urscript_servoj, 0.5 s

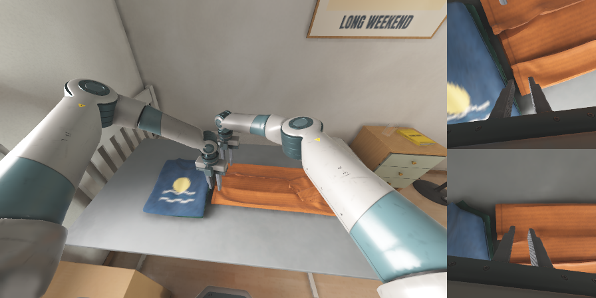R joints 88 -4 -109 49 99 -79 -119, 718 40 71, -3 -8 -100, -15 -98 8, 30. L joints 101 23 -125 105 96 -54 64, 561 87 65, -3 -8 -100, -22 -97 8, 32. Torso joints 668. Base. Camera 142 9 662, 76 7 -65, 9 -100 0
servoj([1.5324, -0.0745, -1.9016, 0.8472, 1.7364, -1.3791, -2.0774]) # right
rq_move(196) # right
servoj([1.7609, 0.3951, -2.1788, 1.8254, 1.6721, -0.9456, 1.1127]) # left
rq_move(191) # left
set_torso([0.668])
set_base([0.000, 0.000, 0.0000])

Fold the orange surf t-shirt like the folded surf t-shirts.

servoj([1.4888, -0.2085, -1.9064, 0.6760, 1.7155, -1.3711, -2.2507]) # right
servoj([1.7514, 0.4088, -2.1861, 1.8610, 1.6017, -0.9169, 1.3804]) # left
set_base([0.000, 0.000, 0.0001])
